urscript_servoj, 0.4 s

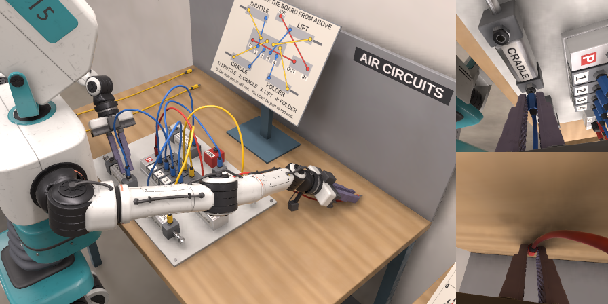R joints 79 19 -117 33 44 -27 -98, 818 -348 7, 80 -25 -55, 30 95 0, 14. L joints 99 66 -113 136 106 -44 -40, 288 91 79, -9 -62 -78, 99 -13 -1, 14. Torso joints 385. Base. Camera -70 -924 1000, 45 62 -64, 81 -59 0
servoj([1.3739, 0.3268, -2.0500, 0.5828, 0.7686, -0.4728, -1.7133]) # right
rq_move(226) # right
servoj([1.7200, 1.1561, -1.9799, 2.3682, 1.8523, -0.7711, -0.7021]) # left
rq_move(226) # left
set_torso([0.385])
set_base([0.000, 0.000, 0.0000])

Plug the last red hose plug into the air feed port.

servoj([1.3681, 0.3178, -2.0481, 0.5617, 0.7886, -0.4654, -1.7349]) # right
rq_move(255) # right
servoj([1.6992, 1.1376, -1.9970, 2.3611, 1.7979, -0.7515, -0.6820]) # left
rq_move(255) # left
